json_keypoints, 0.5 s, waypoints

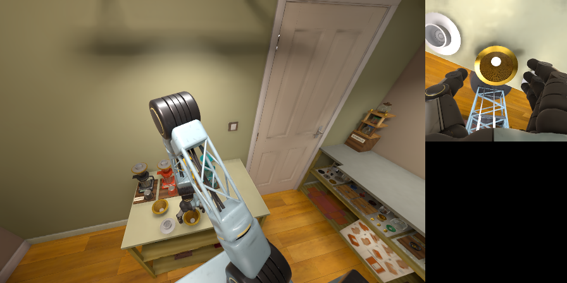R 505 64 96, 1 -2 -100, 16 -99 2, 123, tips 0 -74 176, 30 72 178, 0 72 178, -30 73 178. Base. Camera 19 163 999, 73 -38 -58, -46 -89 0
{"arm": {"points": [504.7, 66.5, 215.5, 493.6, 134.7, 94.3, 517.0, -5.9, 96.8], "thumb": [0.0, -74.3, 175.5], "index": [30.3, 72.3, 177.8], "middle": [0.0, 71.6, 178.3], "ring": [-30.3, 72.8, 177.8]}, "base": [0.0, 0.0, 0.000]}

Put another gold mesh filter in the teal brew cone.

{"arm": {"points": [505.9, 68.4, 183.2, 494.8, 136.6, 62.0, 518.2, -3.9, 64.5], "thumb": [0.0, -74.3, 175.4], "index": [30.3, 72.0, 177.9], "middle": [0.0, 71.7, 178.2], "ring": [-30.3, 72.9, 177.9]}, "base": [0.1, 0.0, 0.000]}
